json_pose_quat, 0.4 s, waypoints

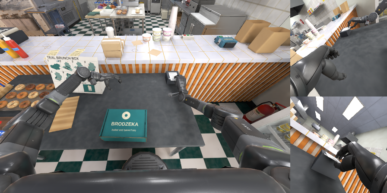R 715 -284 84, 85 0 -53, 53 0 85, 14, tips 15 32 125, 21 60 126, 4 62 125, -12 61 122, -27 65 109. L 580 202 149, 3 -31 -95, -62 74 -26, 69, tips 15 -4 124, 21 -89 126, 4 -88 125, -12 -89 122, -28 -91 109. Base. Head -1 51. Camera 70 -1 657, 62 -1 -78, -2 -100 0
{"right": {"position": [0.715, -0.284, 0.084], "rotation": [0.345, 0.620, 0.616, 0.343], "gripper": 0.014, "thumb": [0.015, 0.032, 0.125], "index": [0.021, 0.060, 0.126], "middle": [0.004, 0.062, 0.125], "ring": [-0.012, 0.061, 0.122], "little": [-0.027, 0.065, 0.109]}, "left": {"position": [0.580, 0.202, 0.149], "rotation": [0.039, 0.327, -0.932, 0.151], "gripper": 0.069, "thumb": [0.015, -0.004, 0.124], "index": [0.021, -0.089, 0.126], "middle": [0.004, -0.088, 0.125], "ring": [-0.012, -0.089, 0.122], "little": [-0.028, -0.091, 0.109]}, "base": [0.000, 0.000, 0.000], "head": [-0.021, 0.893]}

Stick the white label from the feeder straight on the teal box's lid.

{"right": {"gripper": 0.000, "thumb": [0.015, 0.040, 0.125], "index": [0.021, 0.051, 0.126], "middle": [0.004, 0.054, 0.125], "ring": [-0.012, 0.051, 0.122], "little": [-0.027, 0.057, 0.109]}, "left": {"position": [0.579, 0.202, 0.149], "rotation": [0.038, 0.327, -0.932, 0.151], "little": [-0.028, -0.091, 0.108]}, "head": [-0.019, 0.893]}
